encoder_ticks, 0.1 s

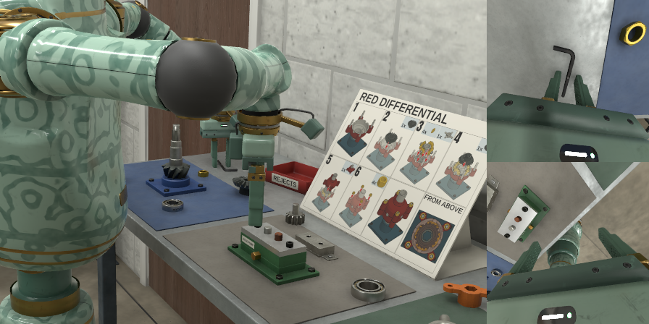R joints 98 39 -99 120 -123 100 -130, 388 -138 162, 0 0 -100, 0 -100 0, 110. L joints 91 92 -121 82 113 -63 -70, 289 632 9, 0 0 -100, -96 -27 0, 26. Torso joints 373. Base. Camera 390 -1222 540, -2 96 -27, 100 3 3
3161,2491,927,3414,653,3184,572,110,3078,3100,667,2983,3337,1329,1255,26,373,0,0,2048

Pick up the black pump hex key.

3161,2490,927,3412,654,3185,572,110,3077,3099,666,2979,3346,1331,1246,4,373,0,0,2048
